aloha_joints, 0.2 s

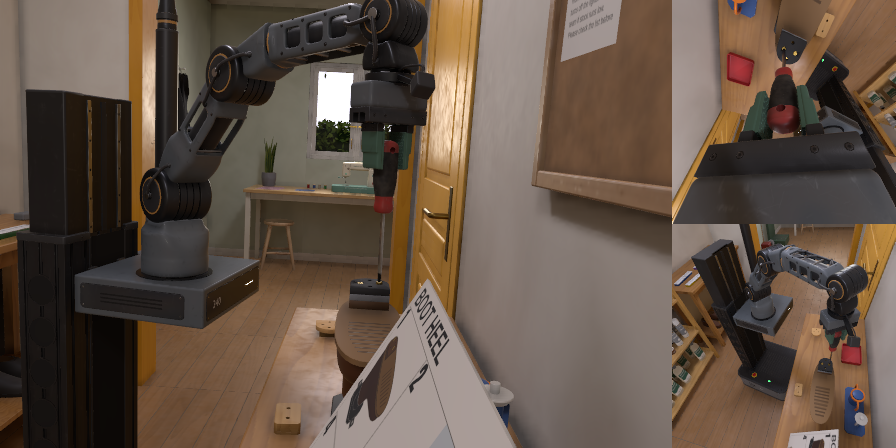R joints 30 36 50 0 93 18, 534 -272 373, 1 0 -100, -74 -67 -1, 31. Torso joints 505. Base. Camera 637 -1035 390, -21 97 -14, 97 22 5
[0.522, 0.623, 0.881, 0.004, 1.630, 0.318, 0.33, 0.505, 0.000, 0.000, 0.000]

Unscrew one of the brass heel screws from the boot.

[0.522, 0.626, 0.882, -0.004, 1.622, -0.140, 0.23, 0.505, 0.000, 0.000, 0.000]
